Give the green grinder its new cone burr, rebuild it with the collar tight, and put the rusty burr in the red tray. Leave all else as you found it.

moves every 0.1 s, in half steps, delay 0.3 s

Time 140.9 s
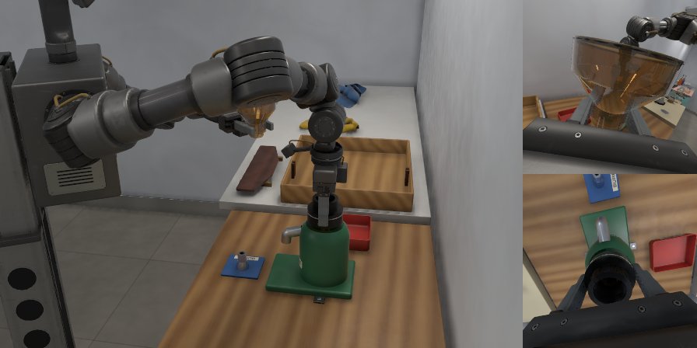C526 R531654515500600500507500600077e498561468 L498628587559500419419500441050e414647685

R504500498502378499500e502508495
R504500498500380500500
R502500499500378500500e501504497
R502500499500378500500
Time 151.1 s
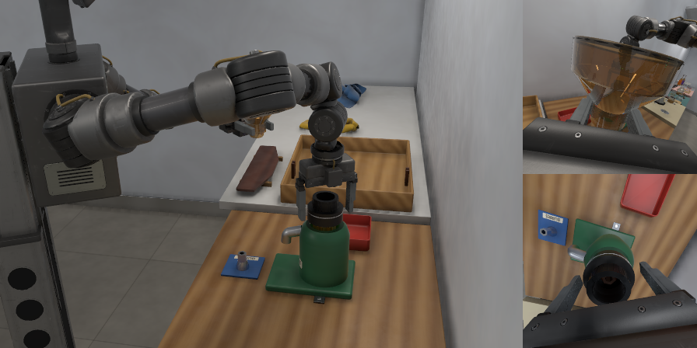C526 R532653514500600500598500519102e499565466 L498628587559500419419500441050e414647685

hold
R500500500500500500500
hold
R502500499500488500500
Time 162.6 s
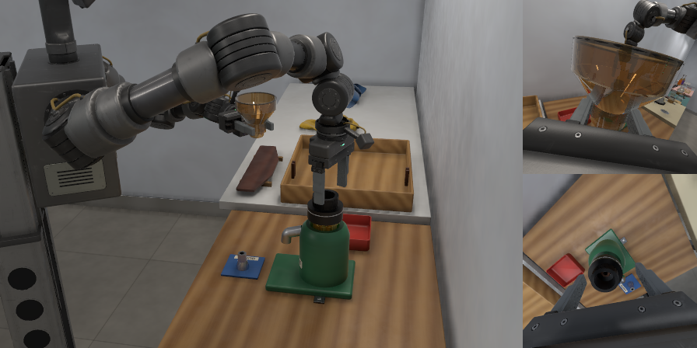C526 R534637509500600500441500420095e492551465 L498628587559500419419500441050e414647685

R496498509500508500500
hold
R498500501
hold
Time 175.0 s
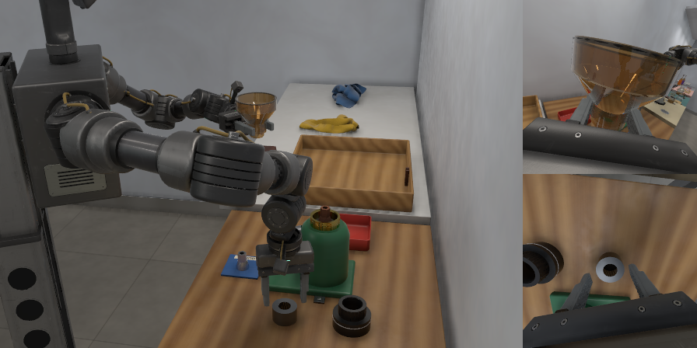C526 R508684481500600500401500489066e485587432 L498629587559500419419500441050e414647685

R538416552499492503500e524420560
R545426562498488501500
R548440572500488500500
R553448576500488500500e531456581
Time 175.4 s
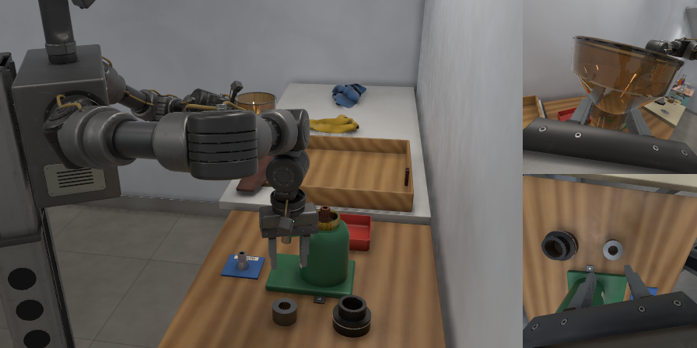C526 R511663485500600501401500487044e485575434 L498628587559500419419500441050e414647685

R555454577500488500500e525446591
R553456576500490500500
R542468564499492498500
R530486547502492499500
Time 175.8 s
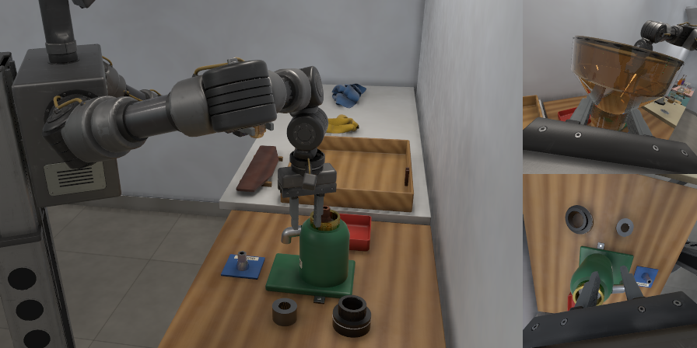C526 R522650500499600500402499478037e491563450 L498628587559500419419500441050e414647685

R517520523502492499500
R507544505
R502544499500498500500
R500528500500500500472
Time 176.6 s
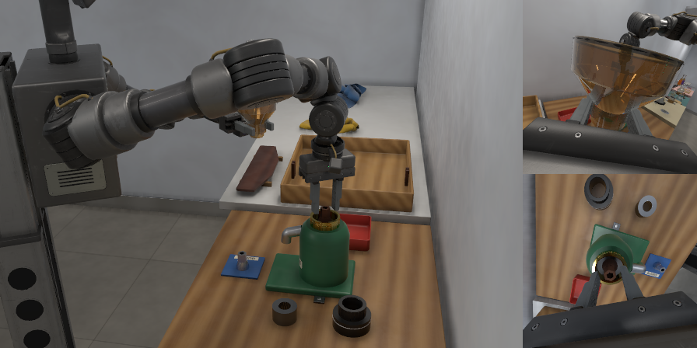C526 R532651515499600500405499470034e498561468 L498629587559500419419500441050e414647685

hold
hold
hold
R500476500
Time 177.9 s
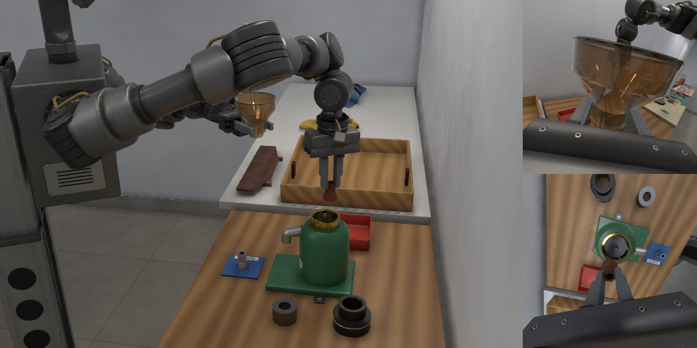C526 R536641525499600500404499473018e497556476 L498628587559500419419500441050e414647685

R538554586501510497500
R537554585502510499500
R536558583500510500500
R534564575499510498500
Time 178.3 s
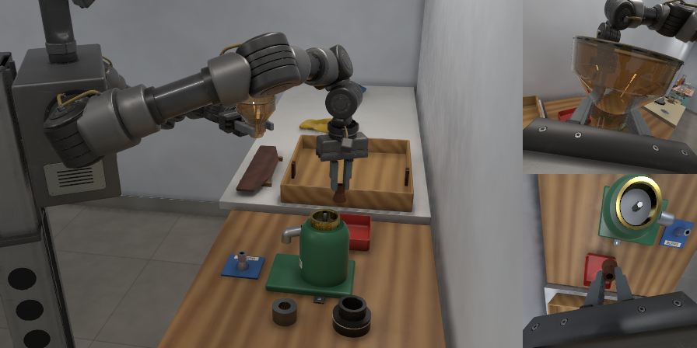C526 R544652543499600500402499481018e502565498 L498628587559500419419500441050e414647685

R524574557499510498500
R516578534501510497500
R509564516
R505540502502504499500
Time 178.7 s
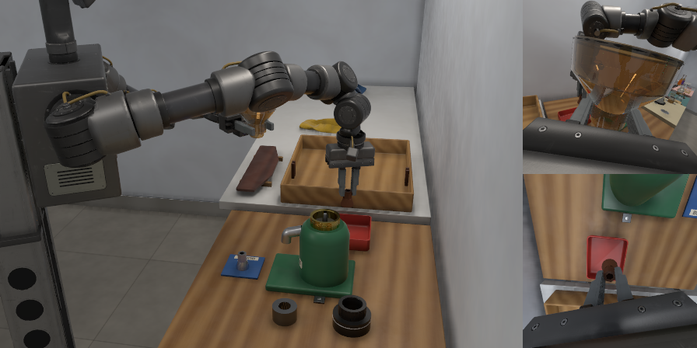C526 R551665559499600500401499488018e500580523 L498629587559500419419500441050e414647685

R502516499500502500500
hold
hold
R499500498
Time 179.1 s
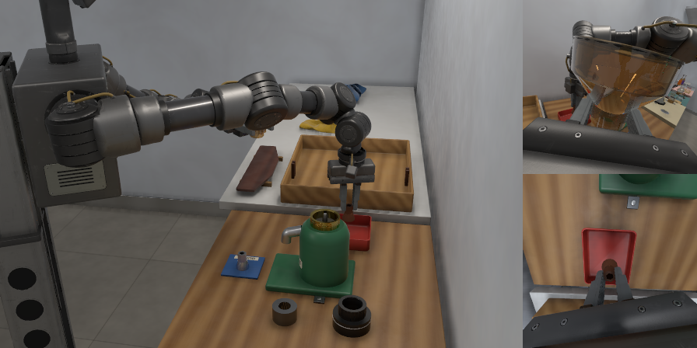C526 R553676563499600501400499493018e497593532 L498629587559500419419500441050e414647685

R499504498
R499518498
R500534500
R500544500
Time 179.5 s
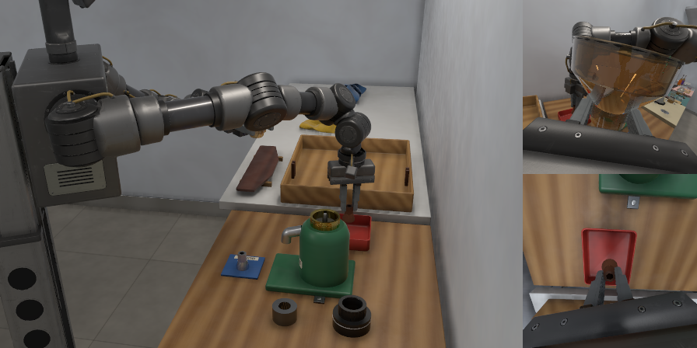C526 R553677563499600500400499493018e497593533 L498629587559500419419500441050e414647685

R500546500
R500538500
R502524499
hold
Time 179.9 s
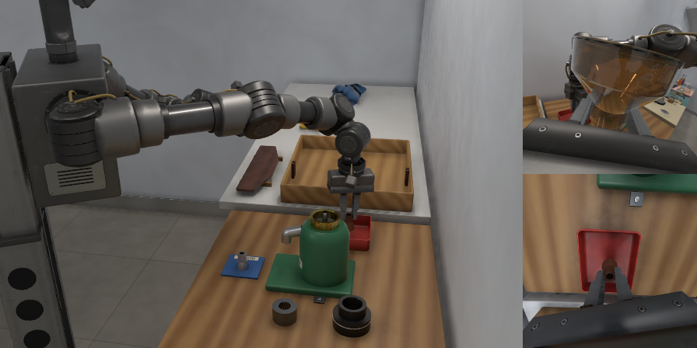C526 R552684563499600500400499493018e496598534 L498629587559500419419500441050e414647685

hold
hold
R498504501500500500515
hold
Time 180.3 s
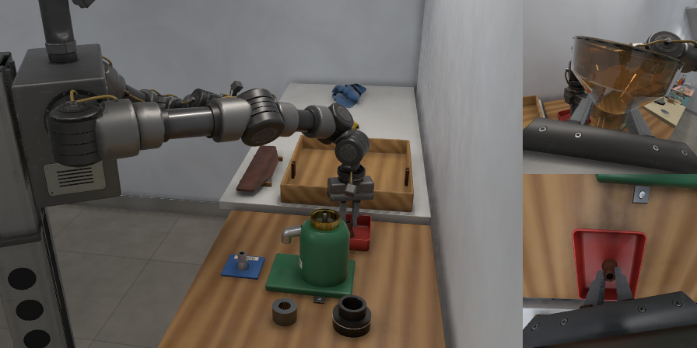C526 R553688563499600500400499493018e496603535 L498628587559500419419500441050e414647685

hold
hold
hold
hold
hold
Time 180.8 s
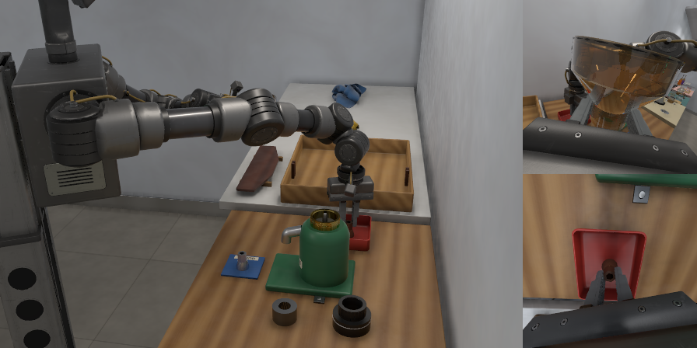C526 R553688563500600500400500493018e496602535 L498628587559500419419500441050e414647685

hold
R501494497
R502474499
R496454497500502500508
R484448491
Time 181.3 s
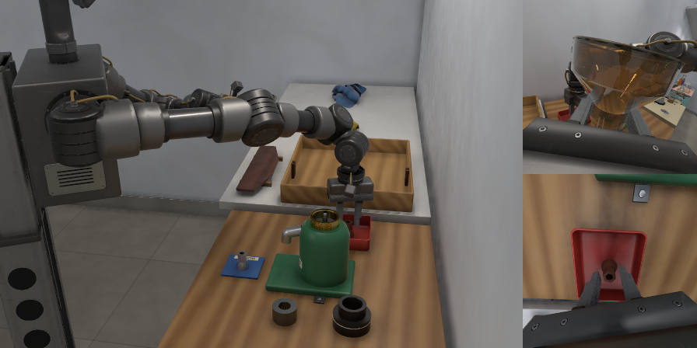C526 R552689563499600500400499493034e495603535 L498628587559500419419500441050e414647685

R465456482500502500500
R443472470500504500500
R423484460500508500500
R412490455500508500500e525482379
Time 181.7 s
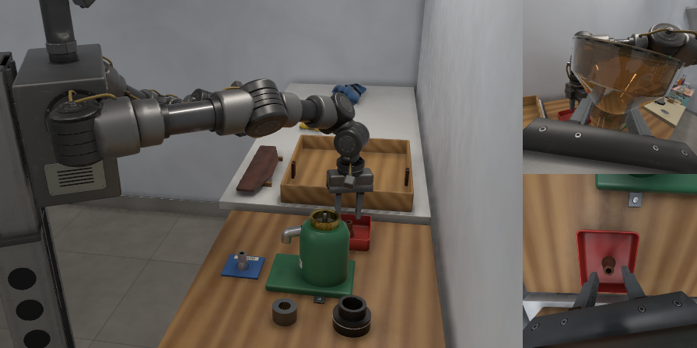C526 R551681562500600500400500494042e498595530 L498629587559500419419500441050e414647685

R408492452500508500500e514484397
R405496451499508503500
R404498452499510503500e502480424
R404498452499510503500e498476437
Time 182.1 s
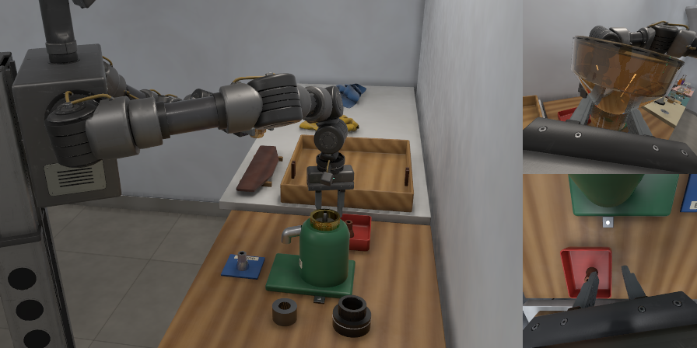C526 R537677554501600500400501498042e505586506 L498628587559500419419500441050e414647685

R403498451499510503500e497482440
R402500449499508503500e496492447
R404500450499508503500e496496455
R403500448499510503500
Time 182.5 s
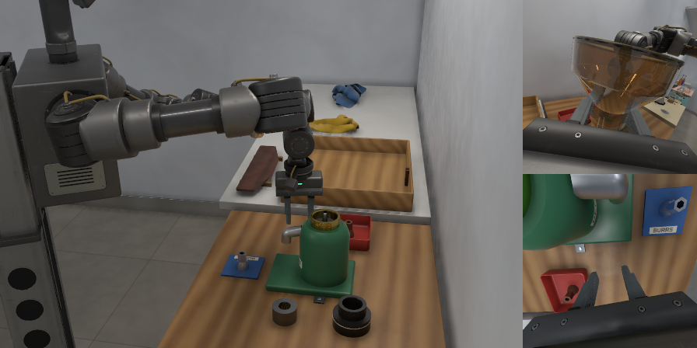C526 R517675544501600500400501504042e506581490 L498628587559500419419500441050e414647685

R407500450499510503500
R421508459497508504500
R441520471497506504500
R468526483499506503500
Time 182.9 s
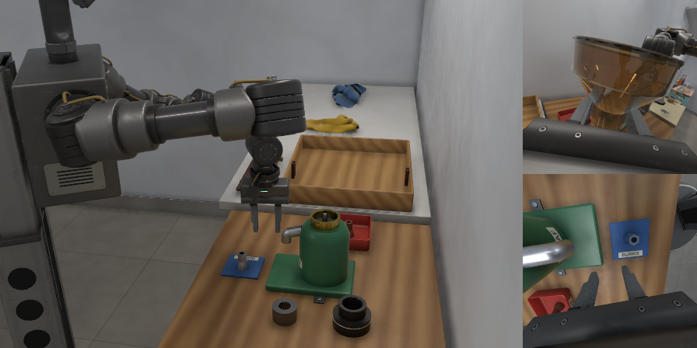C526 R497675534501600501401501510042e505580479 L498629587559500419419500441050e414647685

R487526493
R496516497
hold
hold
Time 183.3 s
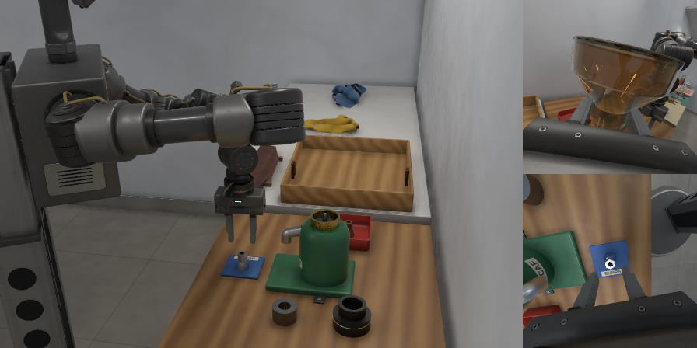C526 R484678527500600500401500516042e505583476 L498628587559500419419500441050e414647685

R499522498498504501500
R499540498498508501500
R499540498500506500500
R502526499
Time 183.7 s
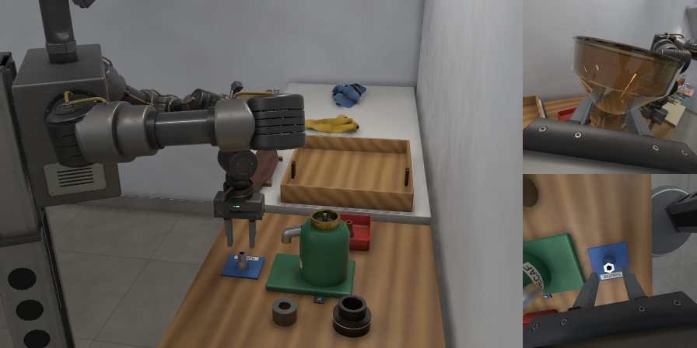C526 R484680527500600500401500516042e505585476 L498628587559500419419500441050e414647685

R500514500
Re501496502
R499500498
R500498500500500500467
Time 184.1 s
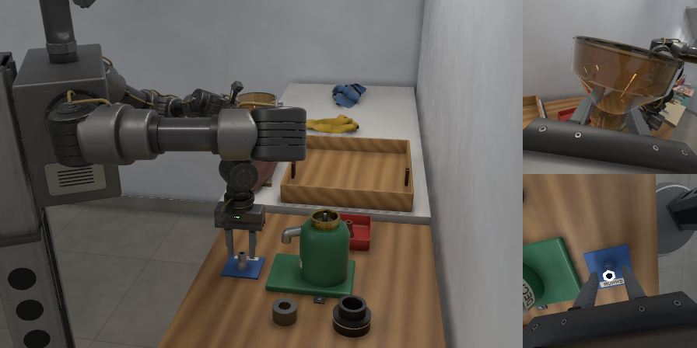C526 R484687527500600500402500520042e505591477 L498629587559500419419500441050e414647685

R500500500
hold
hold
hold
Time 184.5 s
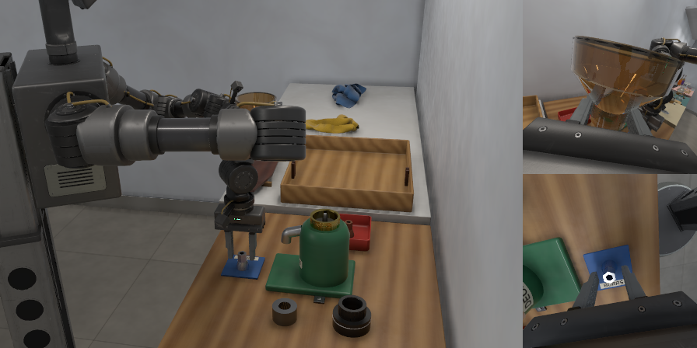C526 R484688527500600500402500520042e505591477 L498628587559500419419500441050e414648685

hold
hold
hold
R500474500500496500500
R500446500500492500500
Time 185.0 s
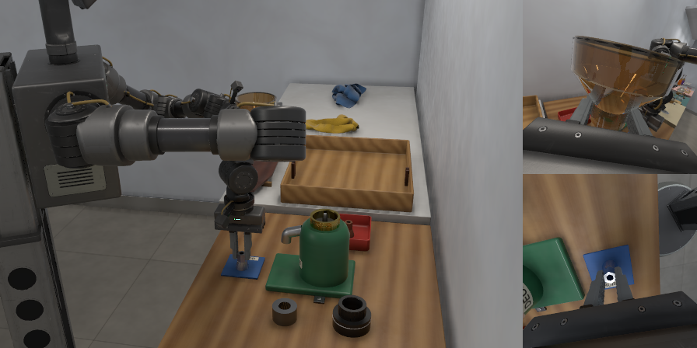C526 R484688527500600500402500520019e505591477 L498628587559500419419500441050e414648685

R504420500500488500500
R510406497500484500500
R521400493500482500500e479414477
R535404490498482501500e471400477
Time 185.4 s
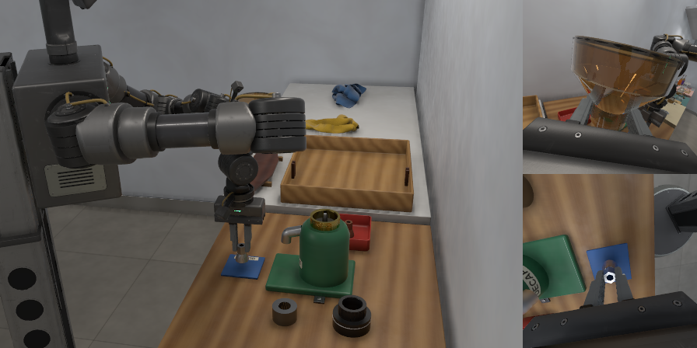C526 R484680527500600500401500516019e505587477 L498629587559500419419500441050e414648685

R552414487498482501500e469414472
R565424485500480500500e471442463
R578436480500480500500
R587446476500480500500e477460478
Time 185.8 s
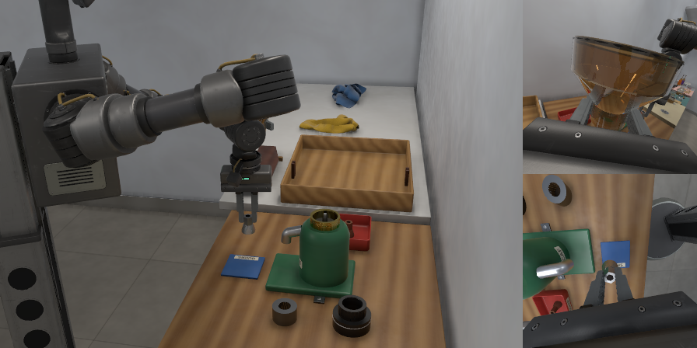C526 R490660525500600500400500503019e501568472 L498628587559500419419500441050e414647685

R593456474499482498500e479460491
R594462476499482498500e487472500
R593466479499482498500e495484507
R591470478501482497500e499488514
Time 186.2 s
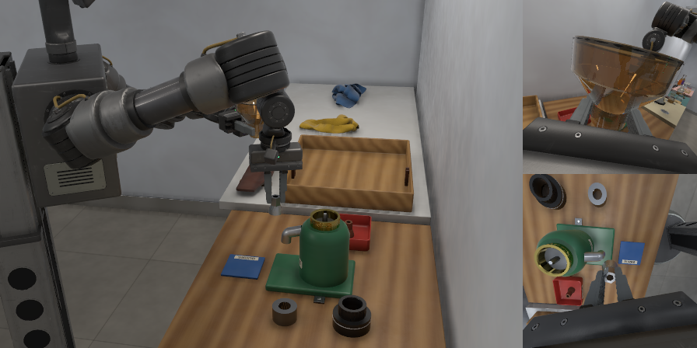C526 R507647521499600500401499488019e495558465 L498629587559500419419500441050e414647685

R574486480499484498500
R551502486500488500500
R526516493500490500500
R508520498
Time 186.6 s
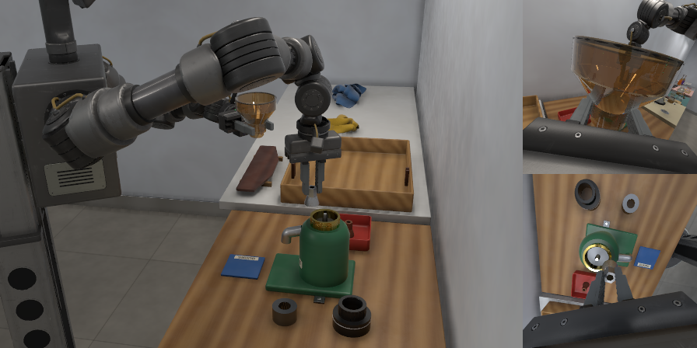C526 R527640516500600500403500475019e493553466 L498629587559500419419500441050e414647685

R500512500
hold
hold
hold
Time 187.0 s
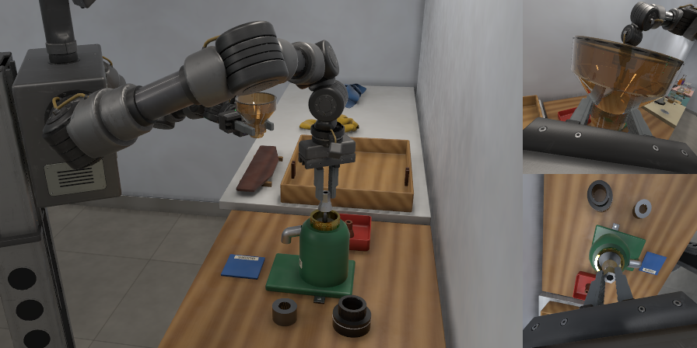C526 R532643515500600500405499470019e495555468 L498629587559500419419500441050e414647685

R500500500
R500502500500498500500
R502504499
R502506499
R500508500
R500510500
